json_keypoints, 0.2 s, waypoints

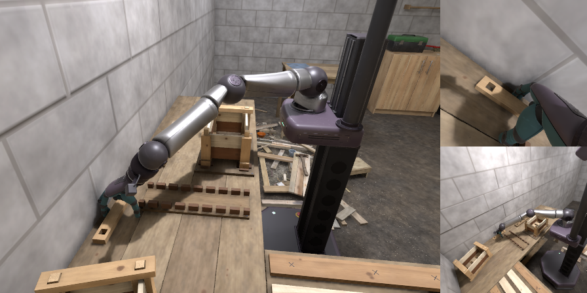R 662 476 14, 0 0 -100, 100 0 0, 81, tips 15 -1 125, 24 96 126, 6 95 125, -9 40 66, -21 40 59. Base. Camera 326 1038 606, 7 -86 -51, -100 -9 3
{"arm": {"points": [661.9, 475.7, 133.9, 611.5, 475.4, 13.7, 713.0, 475.8, 14.0], "thumb": [15.3, -0.9, 124.8], "index": [23.5, 95.7, 125.6], "middle": [6.1, 95.4, 125.0], "ring": [-9.3, 40.3, 66.0], "little": [-21.4, 39.5, 59.4]}, "base": [0.0, 0.0, 0.000]}

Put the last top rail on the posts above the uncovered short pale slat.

{"arm": {"points": [659.0, 476.0, 133.6, 615.7, 475.7, 13.4, 703.1, 476.1, 13.7], "thumb": [15.3, 11.1, 125.8], "index": [23.5, 89.7, 126.6], "middle": [6.1, 89.4, 125.0], "ring": [-10.3, 40.3, 63.0], "little": [-21.4, 39.5, 56.4]}, "base": [0.0, -0.1, 0.000]}
